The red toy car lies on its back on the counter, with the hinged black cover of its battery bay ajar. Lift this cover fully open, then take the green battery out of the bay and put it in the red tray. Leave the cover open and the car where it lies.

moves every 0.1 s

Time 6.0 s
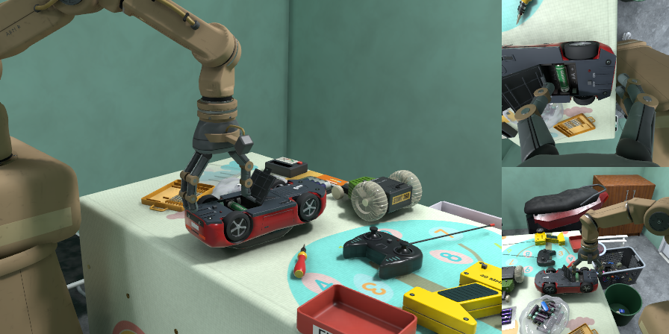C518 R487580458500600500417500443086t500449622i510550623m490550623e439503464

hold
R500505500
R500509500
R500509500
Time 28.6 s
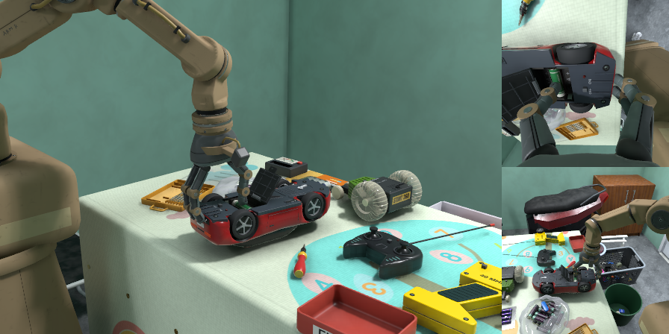C518 R488584458507600505417508444069t500459622i510542623m490542623e438502462

Rt500498500i500499500
Ri500501500
Ri500499500
R501501500i500499500
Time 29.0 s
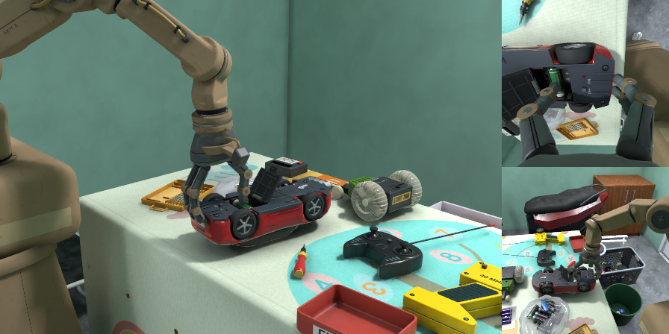C518 R488584458507600505417508444070t500458622i510542623m490542623e438502462

Rt500492500i500506500m500506500
R500501500500500499500t500489500i500509500m500509500
R500500501501500499500t500489499i500509499m500508499
R500498500502500498500t500496500i500503500m500503500
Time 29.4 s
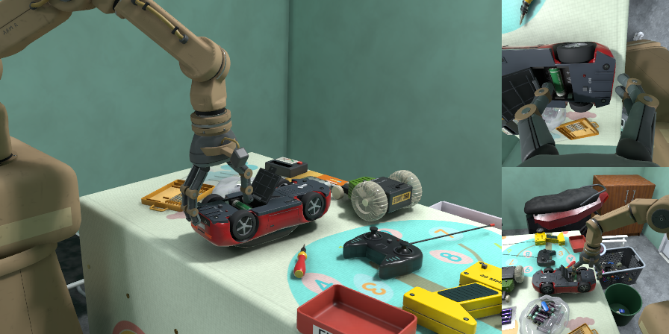C518 R488584458508599506418510444089t500447622i510550623m490550623e438501462

R500497500t500501500
R500496500501500499500t500503500m500499500
R501497500i500499500
R501498500
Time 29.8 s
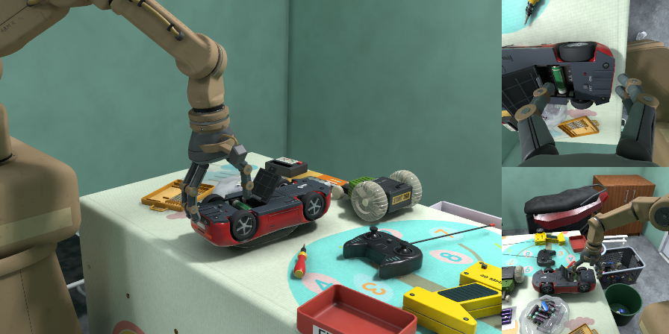C518 R488583458510599507418512444085t500450622i510550623m490549623e437500461

hold
hold
R500500500
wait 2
R502502501498500502500
R504505502497500504500
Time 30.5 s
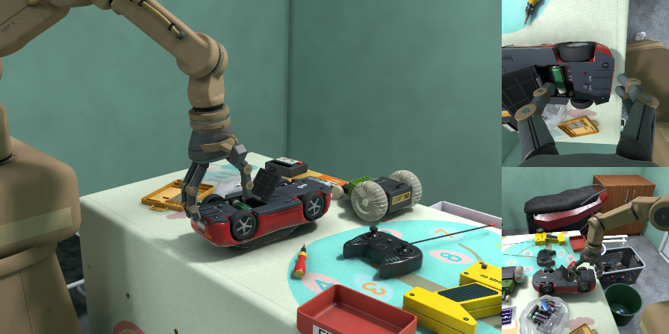C518 R488583458508599506418510444085t500450622i510549623m490549623e437500462

R504506502497500505500
R503506501497500505500
R502504501497500503500
R501503500
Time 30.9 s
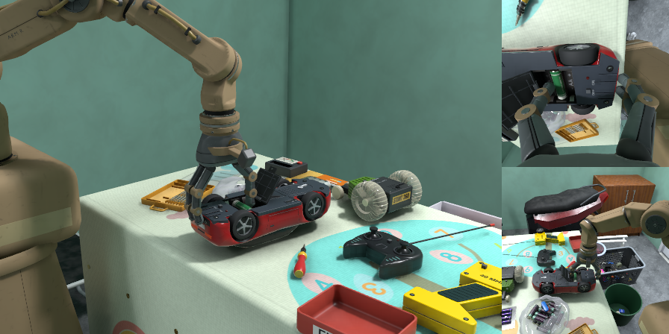C518 R489585458502600502417503444085t500450622i510549623m490549623e440505463

R500501500500500501500
hold
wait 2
Rt500505500i500494500m500494500
Rt500511500i500489500m500489500
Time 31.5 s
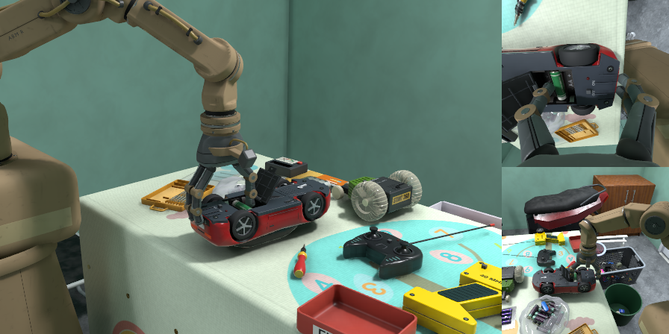C518 R489585458501600502417502444084t500450622i510548623m490548623e441506463

Rt500511500i500488500m500488500
Rt500509502i500493501m500493501
R501501501t500522501i500485501m500484501
Rt500533498i500477500m500476500
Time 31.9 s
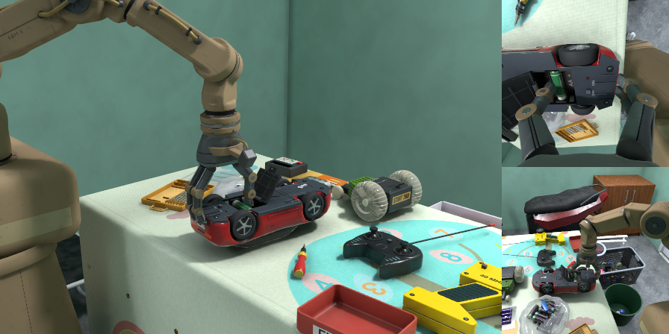C518 R489585458502600502417502444079t500452622i510545623m490545623e441506463

Rt500532497m500476499
Rt500533496i500474498m500474498
hold
Rt500530496i500476498m500475498
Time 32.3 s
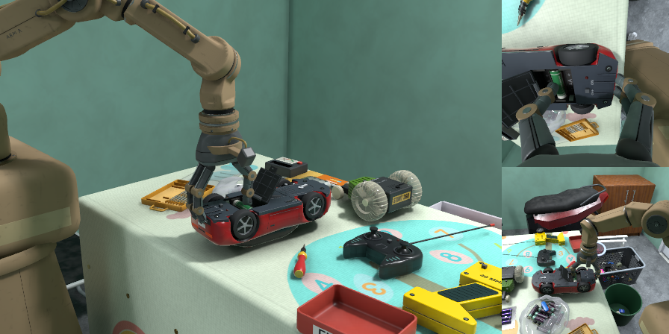C518 R489585458503600503417504444074t500455622i510544624m490544624e440505463

Rt500524498i500480499m500480499
Rt500520499i500483499m500483499
Rt500519499i500484499m500484499
Rt500514500i500489500m500488500
R502501500500500500500t500508501i500493500m500492500
Rt500504501i500495500m500495500
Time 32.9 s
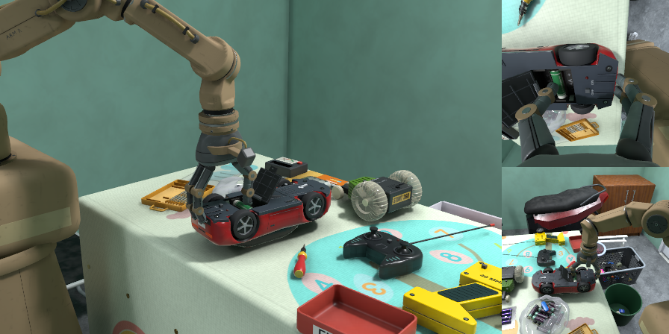C518 R489585458504600503417505444075t500455622i510544623m490545623e440505463

Ri500495500
R500501501
hold
Ri500496500m500495500
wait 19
R501501501t500503500i500497500m500497500
Rt500501500i500499500m500499500
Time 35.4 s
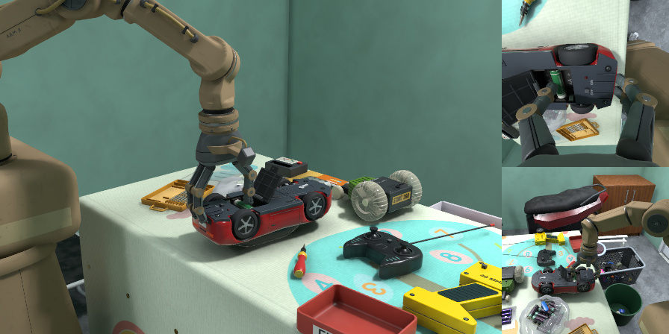C518 R489584458504600503417505444076t500454622i510545623m490545623e440504463

R502502502499500502500t500499500i500501500m500501500
R502502503t500498500i500502500m500501500
R501503502498500502500t500497500i500502500m500502500
R501503501498500503500t500497500i500502500m500502500
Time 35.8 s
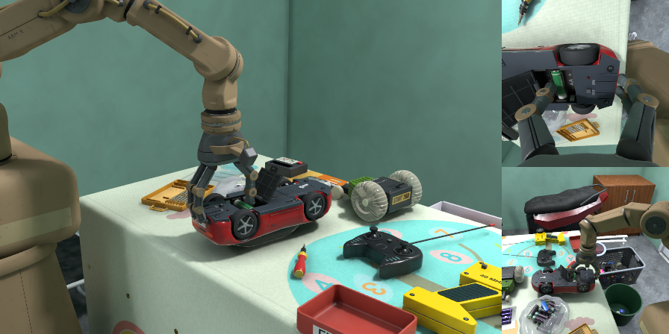C518 R489585459502600502417503444082t500452622i510548623m490548623e441506464

Rt500497500i500502500m500502500
hold
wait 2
Rt500505500i500497500m500497500
Rt500511500i500491500m500491500
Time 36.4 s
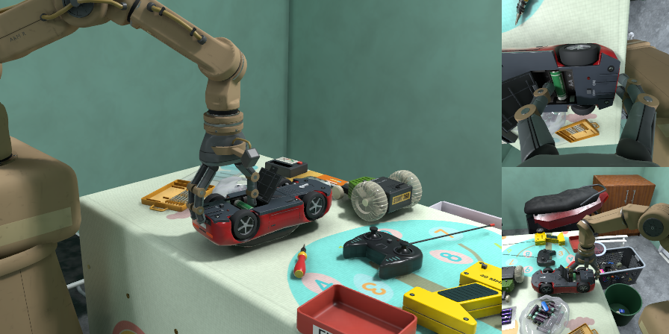C518 R490585459500600501417501444083t500450622i510548623m490548623e441507464

Rt500513500i500488500m500488500
Rt500503501i500498501m500497501
Rt500510501i500493501m500493501
Rt500518501i500487501m500487501
Rt500520500i500486500m500486500
